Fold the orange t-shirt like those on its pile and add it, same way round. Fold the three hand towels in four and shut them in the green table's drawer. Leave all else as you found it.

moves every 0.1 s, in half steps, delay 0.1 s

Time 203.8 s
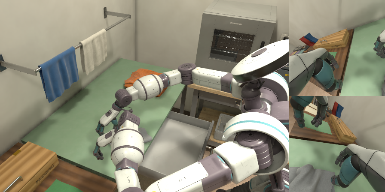C534 R447764529500600500412500453045t521525653i530591654m506591654e569692592 L452747474498600500596502526045t521474653i530409655m506410655e493696367

R497544492503486499500e487516484
R497536492501488498500
R500530496501492498500
R499522497500494500500
R499516497500496500500
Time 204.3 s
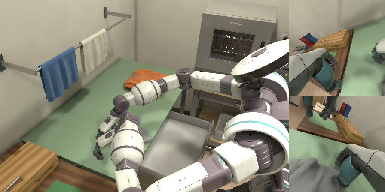C534 R446775527502600501418502443045t521525653i530591654m506591654e567697588 L452747474498600500596502526045t521474653i530409655m506410655e493696367

R501512498
hold
R500506500500498500500
hold
R500506500500500500500
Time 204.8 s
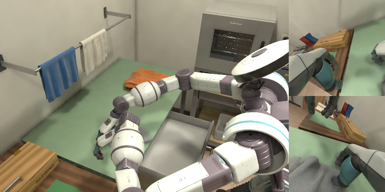C534 R446777527502600501419503441045t521525653i530591654m506591654e566698587 L452747474498600500596502526045t521474653i530409655m506410655e493696367

Rt501501500
hold
Rt501502500i500499500m500499500
Rt501505500i500495500m500496500
R499506502
Rt501505500i500495500m500496500
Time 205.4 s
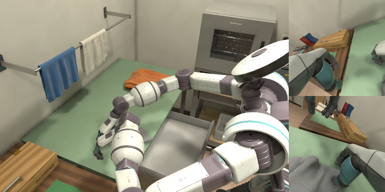C534 R447777527503600502419503441043t521526653i530589654m506589654e566698587 L452747474498600500596502526045t521474653i530409655m506410655e493696367

Rt500505500i500495500m500496501
Rt500505500i500495500m500496501
Rt500506500i500495500m500495500
Rt500506500i500495500m500494500
Rt500507500i500495500m500494500
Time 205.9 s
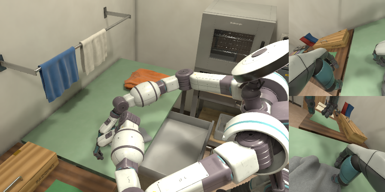C534 R447777527503600502419503441032t521530654i529581655m506583655e566698587 L452747474498600500596502526045t521474653i530409655m506410655e493696367

Rt500507499i500495500m500495500
R498508499t501508499i500495500m500494499
Rt501507499i500495500m500494500
Rt501501500i500495500m500495500
Ri500494500m500495500
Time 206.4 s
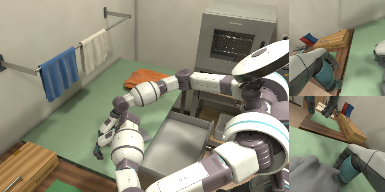C534 R446777527503600502419503441018t521535654i529574655m506573655e566698587 L452747474498600500596502526045t521474653i530409655m506410655e493696367

Ri500493500m500494500
Ri500493499m500494499
Ri500491499m500494499
Ri500492498m500494499
Rm500494500
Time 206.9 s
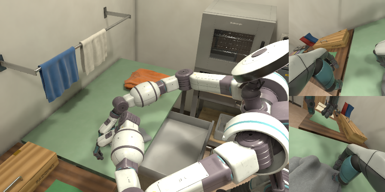C534 R446777527502600502419503441013t520534654i530567656m506566655e566698587 L452747474498600500596502526045t521474653i530409655m506410655e493696367

Rt501505500i500495499m500499500
Rt502516496i500492497m500498498
Rt503527492i499484494m501494496
Rt504534488i498479491m501490495
hold
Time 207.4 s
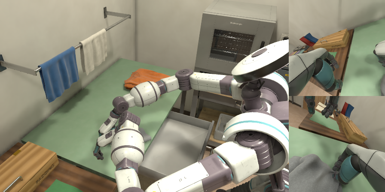C534 R446777527502600502419503441002t520539653i530560654m506562653e566698587 L452747474498600500596502526045t521474653i530409655m506410655e493696367

Rt504532488
Rt504533488m501492496
hold
Rt504533488
Rm500491496
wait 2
Rt504534488
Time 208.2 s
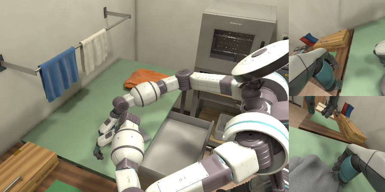C534 R446777527502600502419503441000t521539653i531559654m505559654e566698587 L452747474498600500596502526045t521474653i530409655m506410655e493696367

hold
hold
Rm502491495
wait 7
R498502506 L501502507500498500500
R492496508499500502500 L505506513500496500500
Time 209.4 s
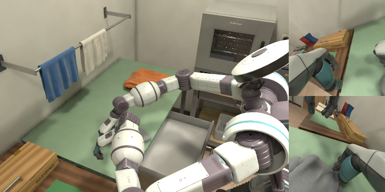C534 R446777527502600502419503441000t520539653i531559654m507560654e566698587 L452747474498600500596502526045t521474653i530409655m506410655e493696367

R487486514 L508508523501494498500
R483478519498500504500 L510510528501492498500
R476472527497500503500 L513512536500490500500
R469476532e491490492 L518516540500488500500
R464486539499500502500e486492487 L518516545499488497500
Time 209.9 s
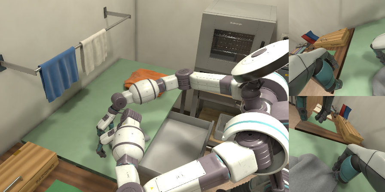C534 R443772531501600500419501441000t520539653i531559654m507560654e566697587 L455749480499600500595501532045t521474653i530409655m506410655e492700374

R464496543e485500485 L518516545499486497500
R467506542499500502500e484506480 L518516545501486498500e491514557
R465504542 L518514545501488498500e490498554
R464504543 L516514544501488498500e485484555
R465504542499498502500 L519516543501488498500e485480555
